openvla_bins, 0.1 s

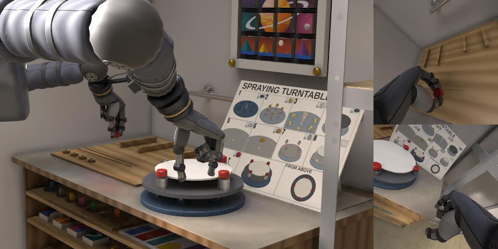R 20 93 1184, -1 98 18, 82 -9 57, 36, tips 15 12 124, 15 81 125, 6 43 75, -10 40 66, -22 39 59. L -208 22 1771, -1 98 19, -28 18 -94, 19, tips 15 -28 124, 24 -61 126, 6 -63 125, -9 -40 58, -21 -40 53. Base. Camera 461, 1 -98 -18

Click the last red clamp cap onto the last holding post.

128 128 128 128 128 128 95 128 128 128 128 128 128 128 128 128 128 128 128 128 128 128 143 128 119 128 142 131 10 128 128 128 128 128 128 128 129 127 128 128 128 128 128 128 128 128 128
